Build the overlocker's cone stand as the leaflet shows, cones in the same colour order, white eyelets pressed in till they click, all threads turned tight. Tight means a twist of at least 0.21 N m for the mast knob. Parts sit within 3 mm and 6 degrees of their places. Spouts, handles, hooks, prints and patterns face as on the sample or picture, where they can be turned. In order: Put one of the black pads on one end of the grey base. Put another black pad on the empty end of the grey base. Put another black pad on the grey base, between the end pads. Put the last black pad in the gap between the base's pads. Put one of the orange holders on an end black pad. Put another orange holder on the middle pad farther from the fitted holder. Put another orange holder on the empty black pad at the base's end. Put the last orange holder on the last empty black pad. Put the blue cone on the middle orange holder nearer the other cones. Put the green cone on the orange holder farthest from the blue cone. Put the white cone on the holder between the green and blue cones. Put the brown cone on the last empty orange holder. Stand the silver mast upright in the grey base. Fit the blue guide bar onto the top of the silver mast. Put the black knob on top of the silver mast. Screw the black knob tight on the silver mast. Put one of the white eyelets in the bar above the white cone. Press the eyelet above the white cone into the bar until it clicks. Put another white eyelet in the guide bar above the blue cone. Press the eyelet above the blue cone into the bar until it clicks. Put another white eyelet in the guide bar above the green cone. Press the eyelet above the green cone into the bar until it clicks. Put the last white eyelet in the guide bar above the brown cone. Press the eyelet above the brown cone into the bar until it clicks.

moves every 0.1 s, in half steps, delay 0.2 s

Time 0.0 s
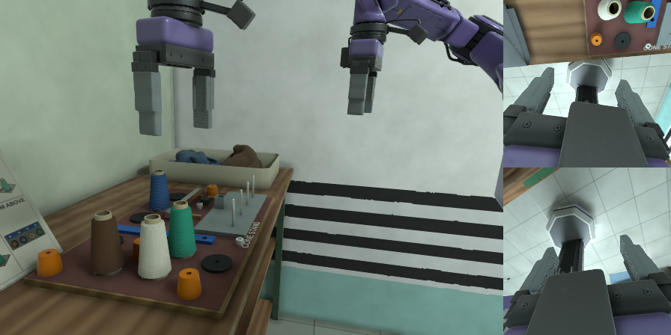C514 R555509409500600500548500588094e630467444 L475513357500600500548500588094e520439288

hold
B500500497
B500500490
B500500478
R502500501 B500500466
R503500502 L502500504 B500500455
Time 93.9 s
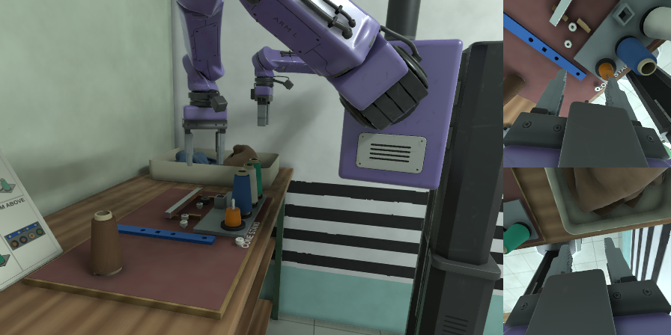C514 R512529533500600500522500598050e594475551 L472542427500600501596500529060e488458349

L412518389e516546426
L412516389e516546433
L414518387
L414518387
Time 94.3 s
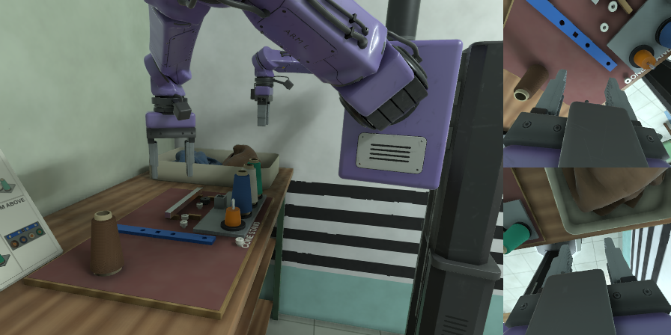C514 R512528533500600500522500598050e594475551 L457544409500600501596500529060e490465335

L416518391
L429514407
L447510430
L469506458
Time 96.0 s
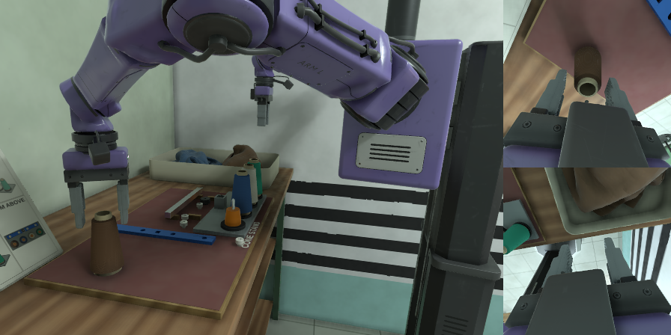C514 R512528533500600500522500598050e594475551 L435559380500600500596500529060e492478324

L500506500
hold
hold
L500500500500500500477
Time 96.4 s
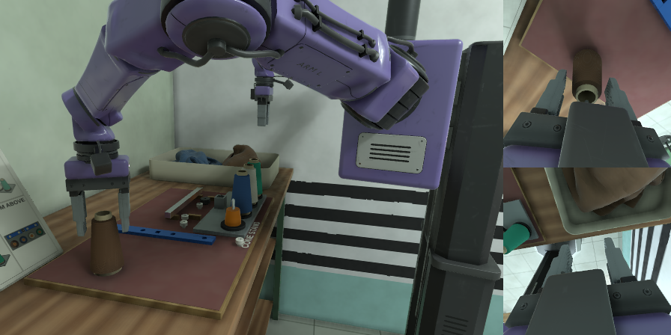C514 R512528533500600500522500598050e594475551 L435562381500600500596500529060e491479325

hold
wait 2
L500496500
L503480502
L510458507
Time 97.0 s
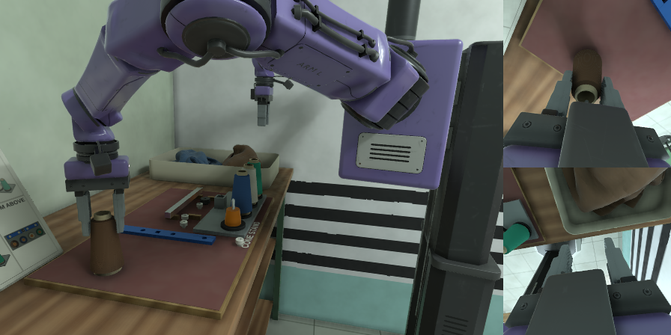C514 R512528533500600500522500598050e594475551 L435562381500600500596500529043e491479325

L535442527
L561434549
L584440568e513472499
L596448578e508470506
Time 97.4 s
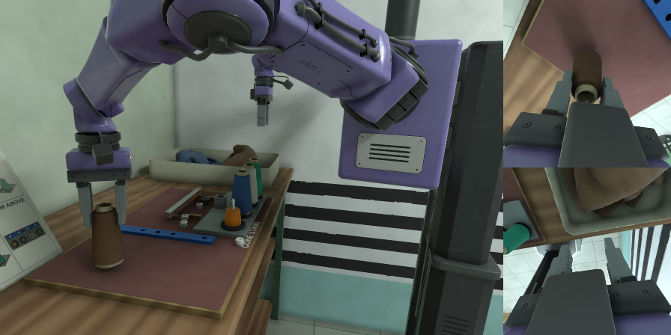C514 R512528533500600500522500598050e594475551 L436557382500600500596500529043e492477324

L603458583e502470514
L604464584
L606468585
L608472587
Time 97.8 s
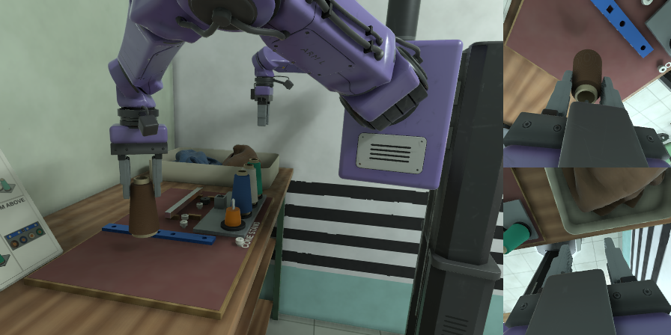C514 R512528533500600500522500598050e594475551 L449549392499600500596501529043e494472324

L608474587
L608476587e491450560
L608476587e491452567
L604478581
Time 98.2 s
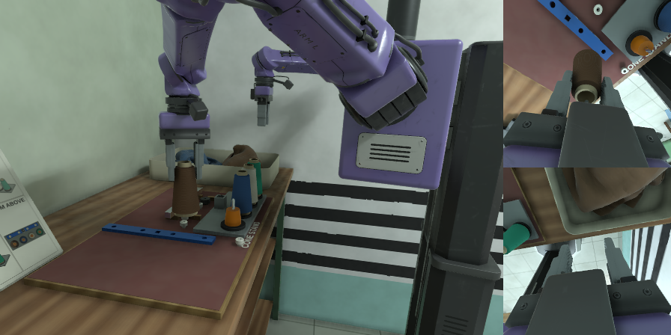C514 R512528533500600500522500598050e594475551 L467544406499600500596501529043e493463331

L588482570
L566486552
L538492532
L518496516
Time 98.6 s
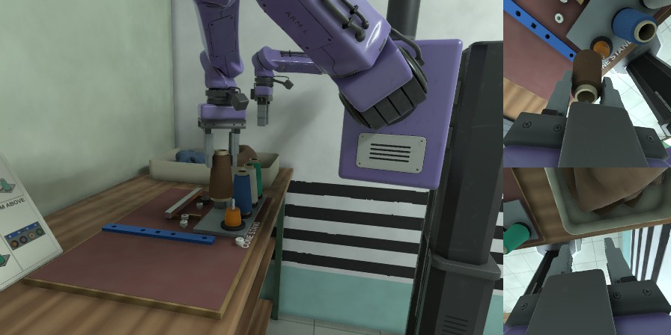C514 R512528533500600500522500598050e594475551 L486539421499600500596501529043e492455343

hold
hold
hold
hold
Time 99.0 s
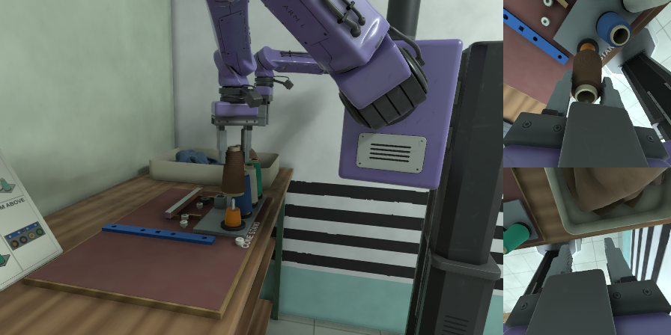C514 R512529534500600500522500598050e594475551 L491538425500600500596500529043e493453347

L502516501
L503536500
L501556498e480520515
L500566500e474526519
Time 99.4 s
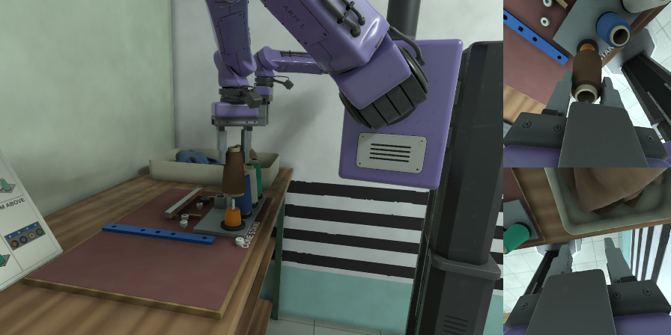C514 R512528534500600500522500598050e594475551 L491539425500600500596500529043e493453347

L500570500
L500568500
L501556498
L503538500
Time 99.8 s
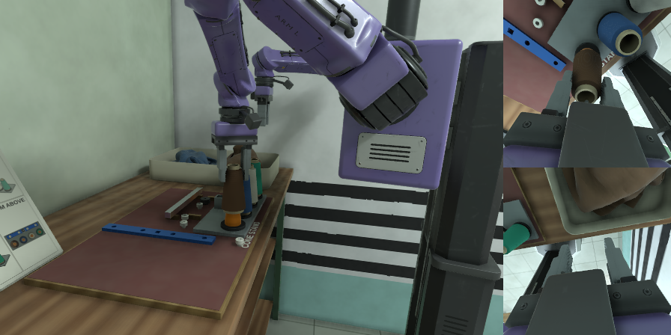C514 R512528533500600500522500598050e594475551 L491551425500600500596500529043e489456350

L501522498
hold
L500502500
hold
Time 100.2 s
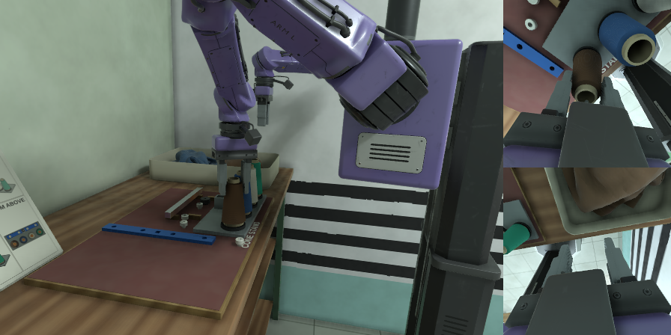C514 R512528534500600500522500598050e594475551 L491557425500600500596500529043e486459353

hold
L500502500500500500510
hold
hold
hold
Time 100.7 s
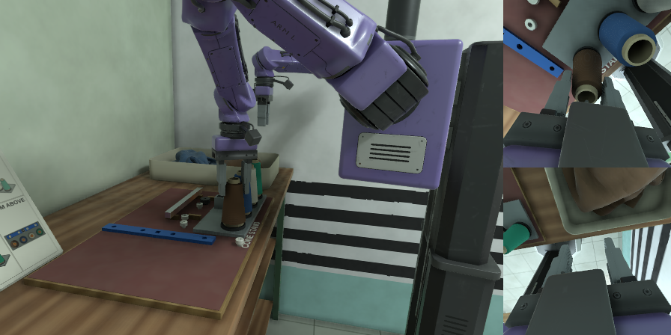C514 R512529533500600500522500598050e594475551 L491557425500600500596500529054e486459353

R494504491498506499482 L500490500
R484510474493514495500 L500472500
R471520455489524492500 L498446496500498500500e517486473
R459528437483532490500 L495420487500496500500
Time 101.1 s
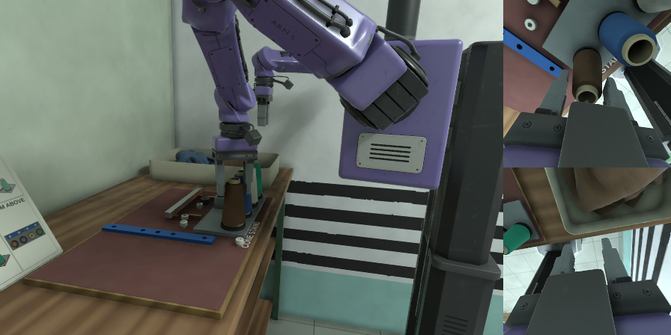C514 R512529533500600500524500597032e594475551 L491557425500600500596500529053e486459353

R451534424481538489500 L488412465500492500500
R449536417479540488500e423484480 L479420436500488500500
R447536416479542488500e422492479 L471442410500484500497
R445536415479542488500e425500478 L465468394500480497500
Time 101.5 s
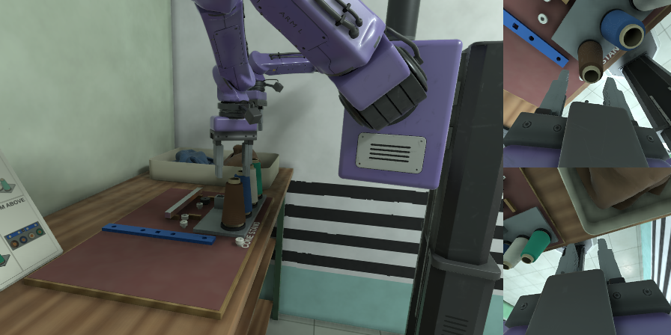C514 R505533523505599490541507591032e585471549 L490544422499600500595500532053e491455347

R444536413479542488500e426504477 L462488387498480499500
R443536415479542488500 L464500386498482499500e547576386
R444536416478542489500 L469508402498484499500e538590402
R444534416478544489500 L477514425e527586428
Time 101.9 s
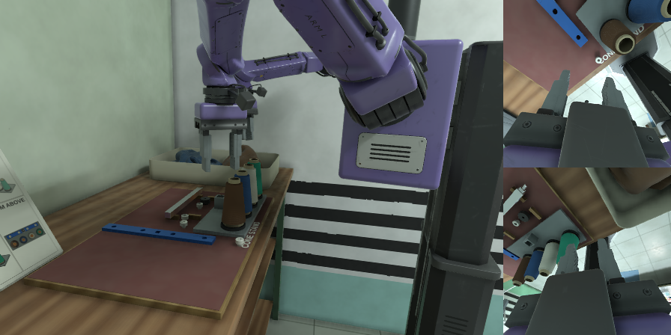C514 R496539509509597477562512577032e572470545 L484539405500600501591500542050e499459328

R444534416478544489500 L486516451497492500500e516564457
R443534418478542487500 L491512474
R442536419478542487500
R442536417479542488500
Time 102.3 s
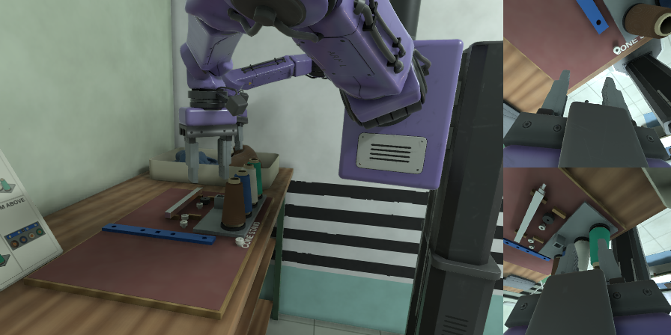C514 R486545495508593464580516558032e560472540 L480541393500600501588499548050e504473314

R442534417478544489500
R442534417478544489500e452534471
R440534418478544489500e454540472
R440534418479542488500
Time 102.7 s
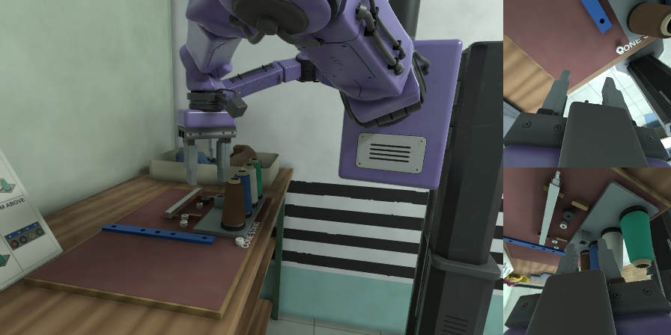C514 R477551481505587451592515535032e550476535 L480541392500600500588500548050e504475313

R440534418479542488500
R440534418479542488500
R439534420478544489500
R439534420478544489500
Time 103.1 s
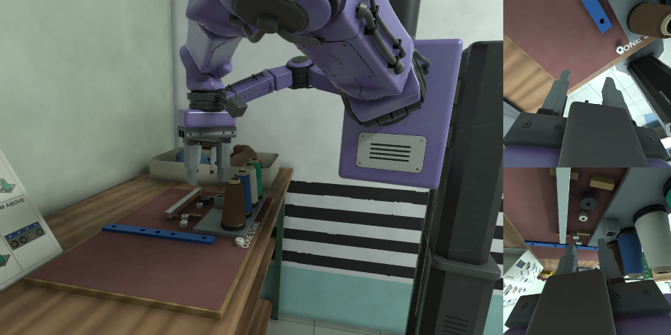C514 R468556470499581442598511514032e542482529 L480541392500600500588500548050e504475313

R443532428480540490500e467546464
R451526438483534490500
R464518454487526494500
hold
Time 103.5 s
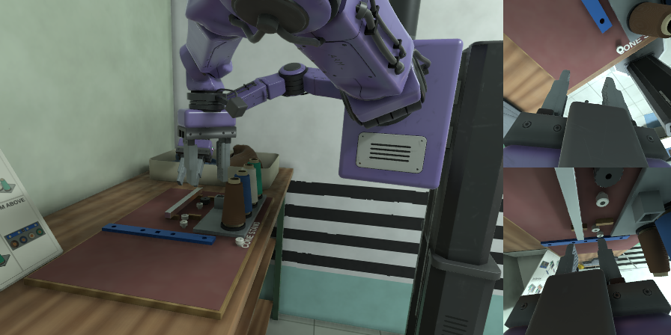C514 R458562456490574434599504489032e535488522 L480541392500600500588500548050e504475313

hold
R498500499
hold
hold
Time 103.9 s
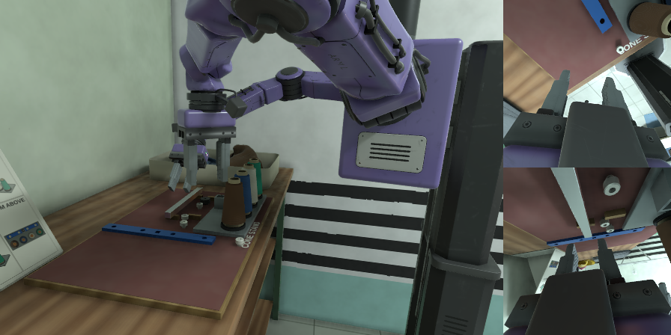C514 R453564450484571431597500478032e533492519 L480541392500600500588500548050e504475313

R498512499
R500526497
R500544497
R500554497
R498550499
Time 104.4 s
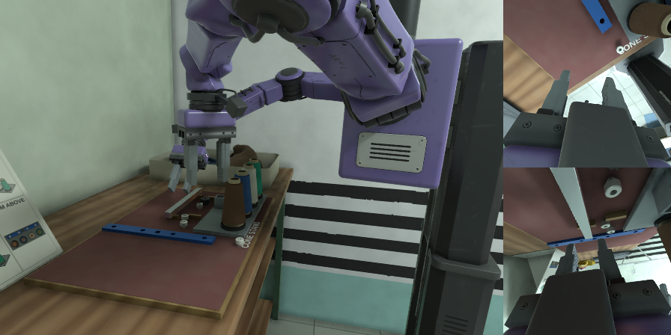C514 R453566450484571431597500478032e533493519 L480541392500600500588500548050e504475313

R501542498
R500524500500500500500
R502514501
hold
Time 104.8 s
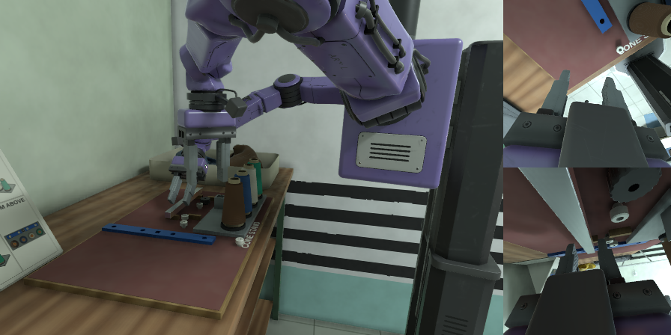C514 R453574450484571431597500478032e531498517 L480541392500600500588500548050e504475313

R500502500
hold
R501500498500500500468
hold
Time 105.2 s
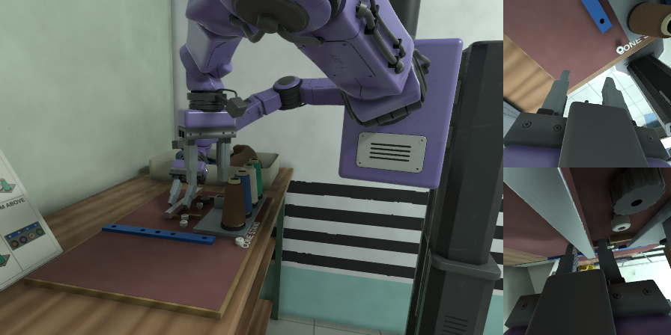C514 R453576450484571431598500478032e531499516 L480541392500600500588500548050e504475313

hold
hold
R499488502
R499470502
R501444508
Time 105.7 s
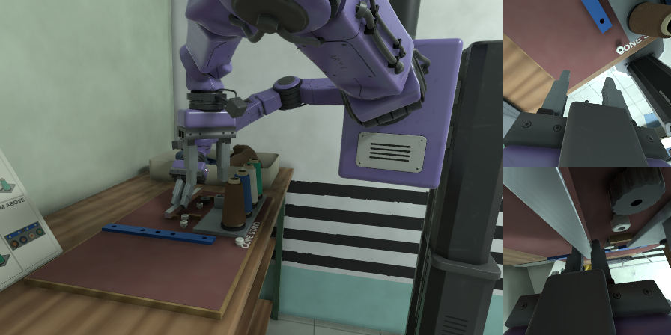C514 R453576450484571431598500478015e531499516 L480541392500600500588500548050e504475313

R506418516500496503500e516452526
R509410526503490510500e523450533
R508416533504482518500
R508442530507464535500
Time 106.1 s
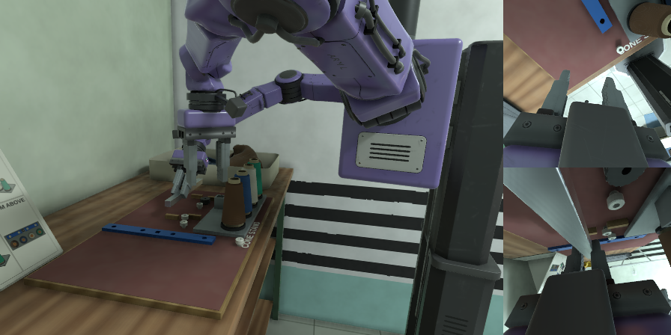C514 R453567451484571431598501479015e532494518 L480541392500600500588500548050e504475313

R503466520512442555500
R501486508515422575500
R499496502519410587500
R500500500520404593500e510540514
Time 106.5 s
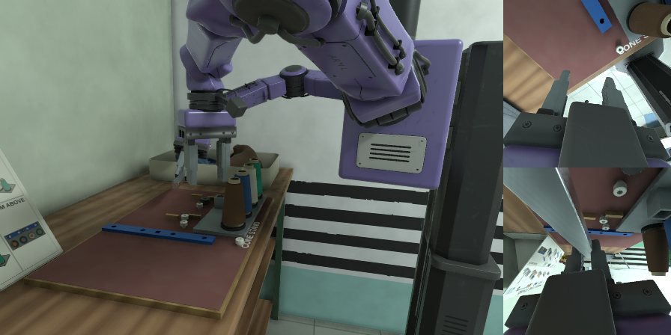C514 R455557456484571431597523502015e536490524 L480541392500600500588500548050e504475313

R500500500520404596500
R500500500520404596500
R500500500520404596500
R500500500522402597500e510544507
